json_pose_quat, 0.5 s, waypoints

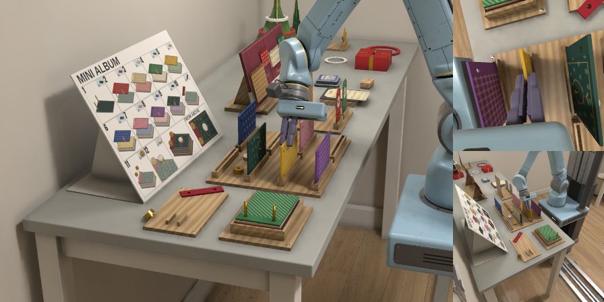R 422 117 88, 0 56 -83, 100 0 -1, 3. Camera 22 1585 683, 32 -87 -38, -94 -34 -2
{"arm": {"position": [0.422, 0.117, 0.088], "rotation": [0.210, -0.678, -0.674, -0.206], "gripper": 0.003}}

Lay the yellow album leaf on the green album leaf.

{"arm": {"position": [0.422, 0.132, 0.187], "rotation": [0.255, -0.689, -0.659, -0.161], "gripper": 0.000}}
